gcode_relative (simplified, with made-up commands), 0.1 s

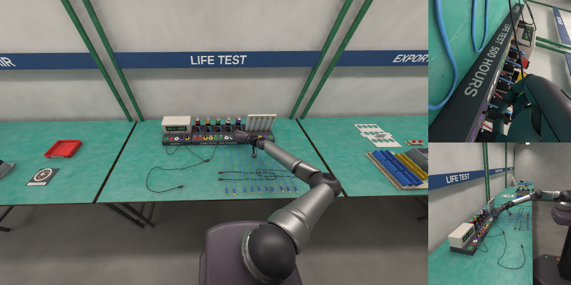R 746 -32 69, 90 1 -43, 0 100 4, 1, tips 17 34 107, 18 55 109, 6 45 63, -11 43 56, -22 42 51. Base. Camera 22 150 786, 67 -2 -74, -3 -100 0

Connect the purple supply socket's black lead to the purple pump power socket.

G91 G1 X-0.1 Y0.5 Z-1.1 A0.0 B0.0 C0.0 S0.0
